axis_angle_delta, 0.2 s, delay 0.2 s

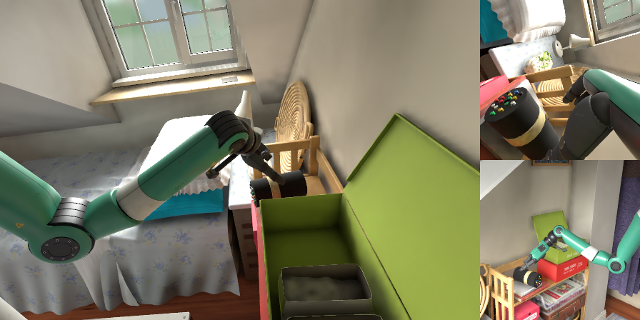R 639 312 173, 60 12 -80, -19 98 0, 75, tips 22 -7 153, 21 123 155, 8 54 93. Camera 591 -279 586, -6 84 -54, 99 -1 -13

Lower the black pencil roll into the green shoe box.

position: 0.5 0.1 -4.2; rotation: -0.48 0.87 0.10 0.1; gripper: 7.5; thumb: 0.0 0.0 0.0; index: 0.0 0.0 0.0; middle: 0.0 0.0 0.0
